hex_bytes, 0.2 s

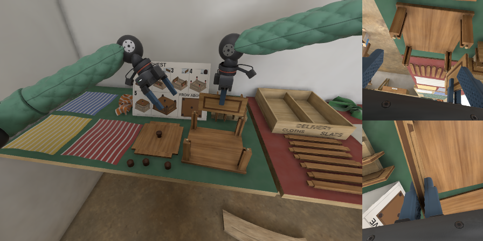R 173 321 563, 0 100 -1, -26 -1 -97, 7. L -52 279 508, 58 78 -23, 37 0 93, 110. Camera 503, 0 60 80, 100 0 0

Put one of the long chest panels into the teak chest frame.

7BC8168198157FE7A7FFF800800800800800800000
